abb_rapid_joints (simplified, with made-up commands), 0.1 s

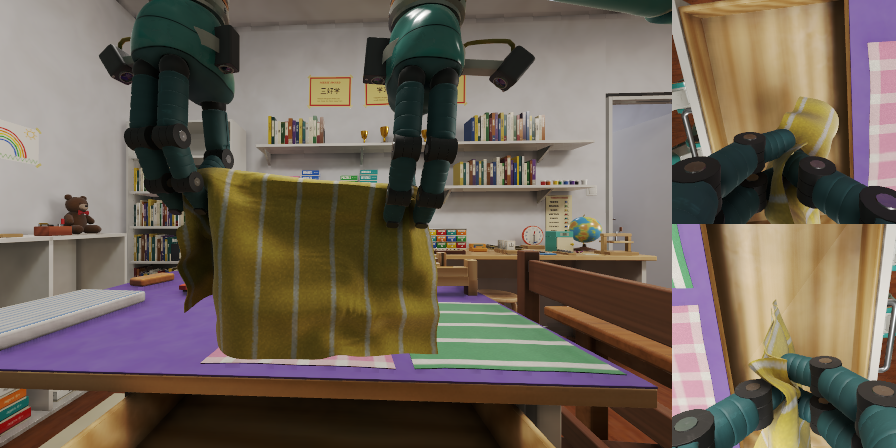R joints 121 54 -60 113 108 -97 -90, 413 -42 976, 0 10 -100, -100 0 0, 0, tips 0 -4 146, 12 5 146, -12 6 148. L joints 147 72 -94 119 -60 85 64, 411 139 987, -1 0 -100, 99 -17 -1, 0, tips 0 5 145, 12 -2 147, -12 0 147. Torso joints 367. Base. Head 3 0. Camera 183 5 962, 100 5 0, 5 -100 0
T_ROB_R: MoveAbsJ [121.0,54.1,-60.4,113.4,107.5,-96.8,-90.3], v10, fine, tool0;
T_ROB_R: g_MoveTo 0.0;
T_ROB_R: Set_thumb [0.0,-4.4,146.3];
T_ROB_R: Set_index [11.5,4.7,146.2];
T_ROB_R: Set_middle [-11.5,5.6,148.0];
T_ROB_L: MoveAbsJ [147.1,72.3,-94.5,119.0,-60.2,84.6,63.7], v10, fine, tool0;
T_ROB_L: g_MoveTo 0.0;
T_ROB_L: Set_thumb [0.0,4.8,144.7];
T_ROB_L: Set_index [11.5,-1.7,147.2];
T_ROB_L: Set_middle [-11.5,-0.2,146.9];
Set_torso [367.0];
Set_base [0.0,0.0,0.0];
Set_head [2.9,0.0];

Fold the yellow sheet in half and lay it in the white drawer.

T_ROB_R: MoveAbsJ [122.4,52.5,-61.6,112.1,107.5,-99.2,-89.9], v80, fine, tool0;
T_ROB_R: Set_thumb [0.0,25.0,127.0];
T_ROB_R: Set_index [11.5,-15.9,134.7];
T_ROB_R: Set_middle [-11.5,-19.2,134.2];
T_ROB_L: MoveAbsJ [146.9,72.4,-95.3,119.6,-60.8,83.7,69.7], v50, fine, tool0;
T_ROB_L: Set_thumb [0.0,-21.3,128.0];
T_ROB_L: Set_index [11.5,20.9,134.0];
T_ROB_L: Set_middle [-11.5,21.1,133.9];
Set_base [0.0,0.1,0.0];
